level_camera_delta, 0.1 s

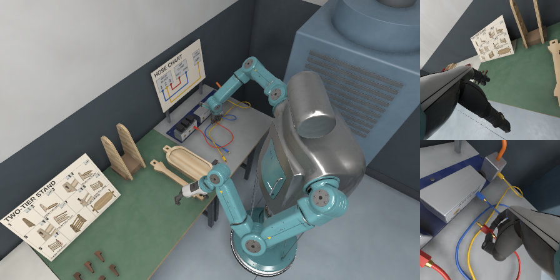R 22 1261 1117, -23 95 -22, 58 32 75, 0, tips 18 39 105, 19 62 108, 7 45 62. L -77 1029 493, 0 100 0, 99 0 14, 96, tips 15 12 123, 21 -106 124, 4 -106 125. Base. Camera 1315, 0 79 62, 100 0 0

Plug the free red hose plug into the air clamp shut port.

R477508514500501500500t502516489i503481488m500500500 L500500500 B500500500
